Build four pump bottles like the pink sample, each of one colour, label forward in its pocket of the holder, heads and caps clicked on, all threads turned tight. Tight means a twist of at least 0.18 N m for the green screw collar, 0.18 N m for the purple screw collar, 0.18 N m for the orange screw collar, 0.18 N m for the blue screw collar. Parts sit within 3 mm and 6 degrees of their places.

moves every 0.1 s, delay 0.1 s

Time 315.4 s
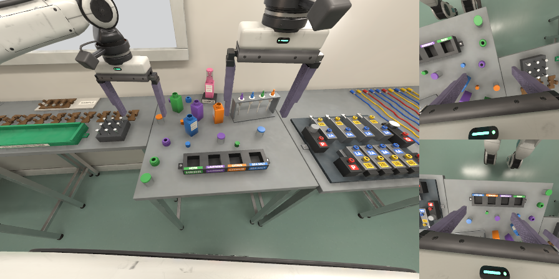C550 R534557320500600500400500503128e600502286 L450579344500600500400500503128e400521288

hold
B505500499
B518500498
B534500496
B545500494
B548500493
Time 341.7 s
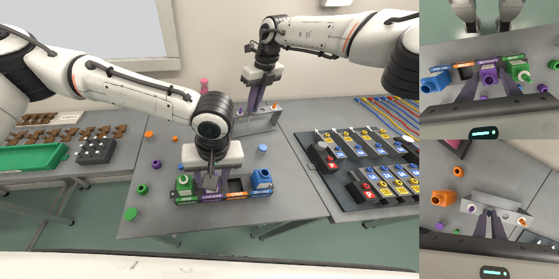C550 R548592367500600500594500535013e578516298 L507604294500600500400500490058e435521303

R500470501 L499470500500499500496
R500454500 L497456500500498500500e493475493
R500444499 L492450500500496500500e489473491
R500444497 L482461500499491500500e479478489
R499453493 L469477500499484500500e468486487
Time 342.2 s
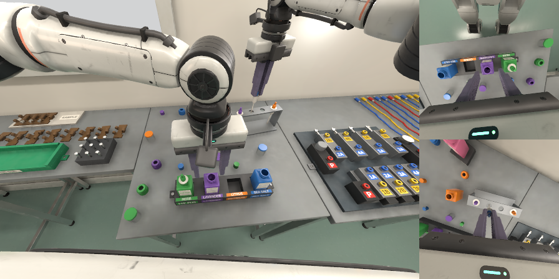C550 R549568367500600500594500535013e573507296 L503583294500600500402500482054e428510299

R498471483 L453491500500476500500
R499486471 L444498500500471500500
R499497460e541473477 L447504500499472501500
R499502453e539476475 L454507500499476501500
R498505448e537481474 L457516500500478501500
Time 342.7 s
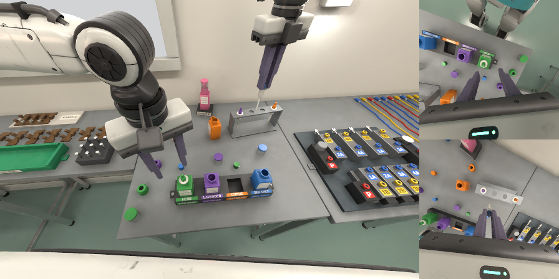C550 R548560350501600501593499535013e589494286 L477582294501600500421501439054e402511287

R497505443e535484472 L457530500500478501500
R497505438e532485471 L457541500500477501500
R497506437e529488471 L458543500500478501500
R497505438e525491473 L463538500500481501500
R497505440e521493475 L472530500500486501500
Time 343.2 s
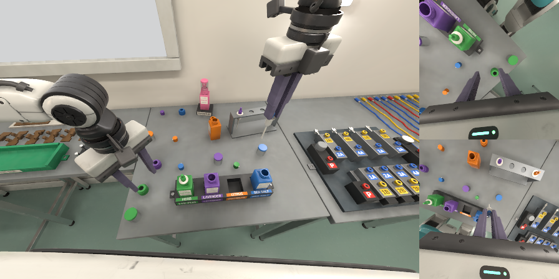C550 R547562317500600501593499536013e606486271 L454602294500600500452500412054e383523272

R498505447e516495479 L482520500500491500500
R498505459e511497485 L492509501
R498504473e507498490 L498502500500499501500
R499502488
hold
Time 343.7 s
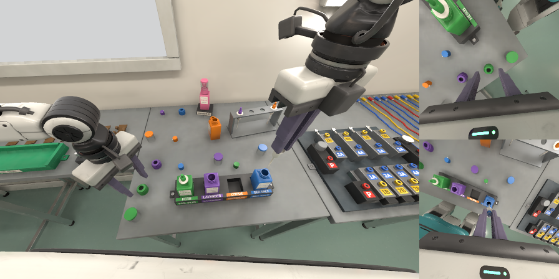C550 R546564298500600500593500535013e611484263 L450607293500600499459499409054e380526268

hold
R500506501 L500513500
R500512501 L501527500
R500518501 L501529500
R500523501 L500523500
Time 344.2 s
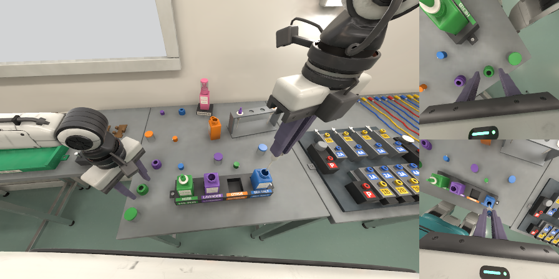C550 R546569298500600500594500535013e611485265 L450616293500600499459499409054e381529270

R500529500 L500513500
R500532500 L500505500
R500531500e497506510
R500527500
R500522500
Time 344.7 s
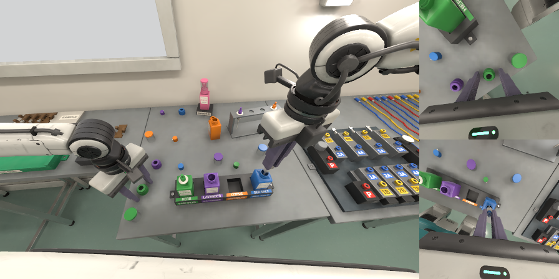C550 R546585298500600500594500535013e610489271 L450619294500600500459499409054e382531271

R500518500
R500514500
R500510500e502508505
R500506500e505510504
R500503500e505508503
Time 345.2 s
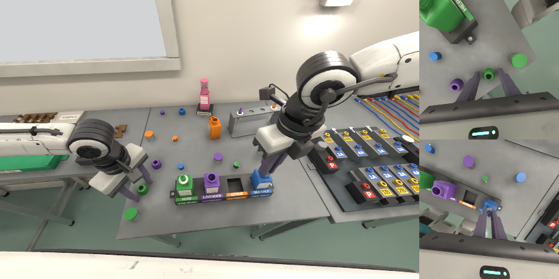C550 R546592298500600500594500535013e610493274 L450619293500600500459499409054e382531270

hold
hold
hold
R500501500500500500515 L500500500500500500464
hold
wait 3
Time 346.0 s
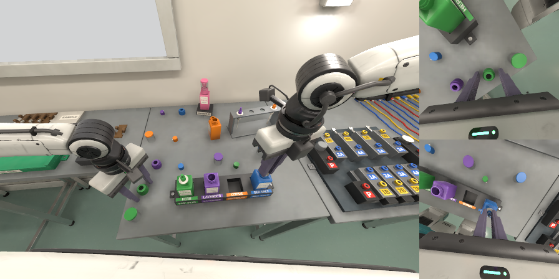C550 R546592298500600500594500535027e610494274 L450619293500600500459500409042e382531270

hold
hold
hold
R499492501500501500500 L501493500
R498478503500502500500 L504481500
R495472509500507500538 L512469500e505485506
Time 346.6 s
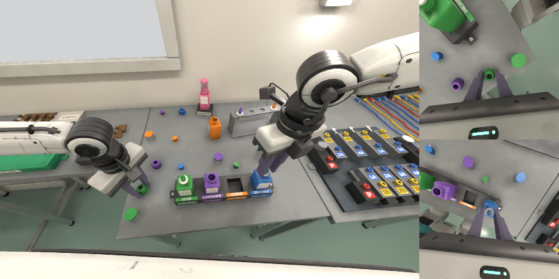C550 R546588299500600500594500534028e611493273 L451615293500600500459500409033e382530270

R490475518500515500500 L523460499e512477515
R482484530500524500500 L532456498500500500500
R474495543500535500500 L536455498
R470504550500542500500 L537456499
R468508553500544500500 L537457499
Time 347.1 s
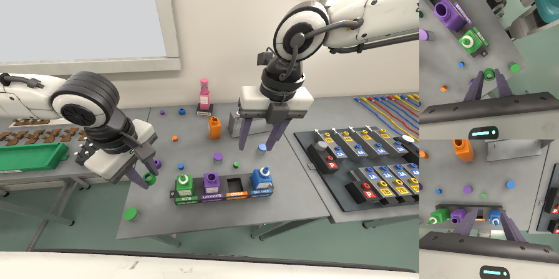C550 R533582320500600499597499474066e595490281 L469589293500600500459500409033e394516282

R468509555501545500500e448507525 L537465498
R468509555501545500500 L536479498
R468509554502544500500 L533493499
R469509552502543500500e453532521 L528504500
R473508545501537500500e458536517 L520507500
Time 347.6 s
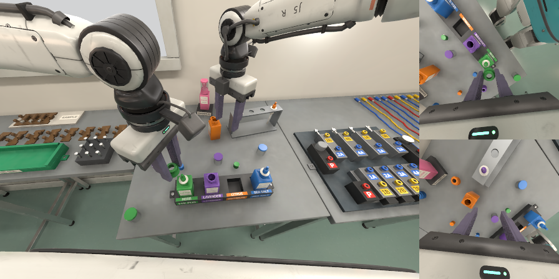C550 R517586346500600499552499415066e567500294 L485582292499600500459500409033e411508292

R480506535501529500500e465533512 L509504500
R487504523502519500500e478524507
hold
R500501503
hold
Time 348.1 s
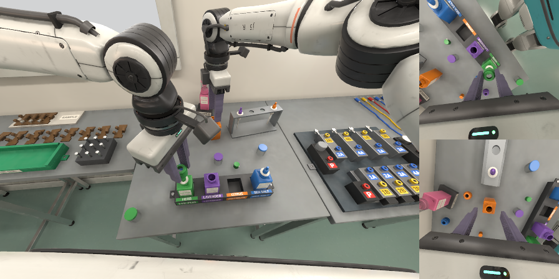C550 R510588356500600500525500403066e556511297 L488583292500600500459500409033e413509293

R500500500500500500500
R500500500
hold
hold
R500512500500499500500 L500506500
R500524500 L501512499
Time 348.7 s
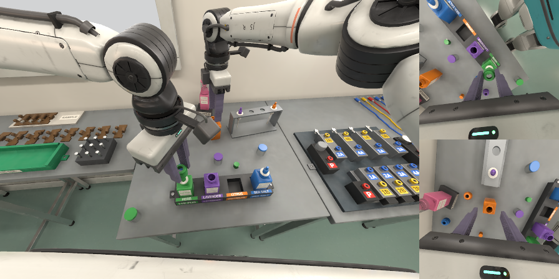C550 R510588356500600500525500403066e556512297 L488583292500600500459500409033e413509293

R500531500500499500500 L501515500
R501531500 L500515500e501503502
R500527500e504518504 L500513500
R500520500 L500511500
R500511500 L500509500
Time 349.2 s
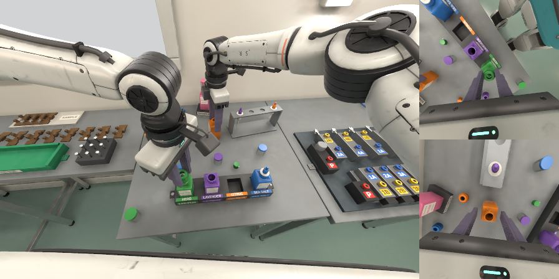C550 R511604356500600500526500404066e557520300 L488591292500600500459500409033e414512295

L500507500
L500504500
L500502500
hold
R500500500
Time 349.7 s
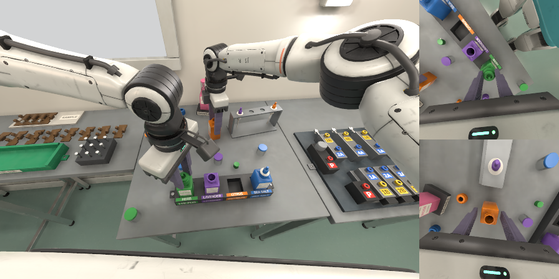C550 R511606356500600500526500404066e557521300 L488594292500600500459500409033e414513295

R500500500500500500474
L500501500
L500503500
L500503500
L500502500500502500500
L500501500500514500500
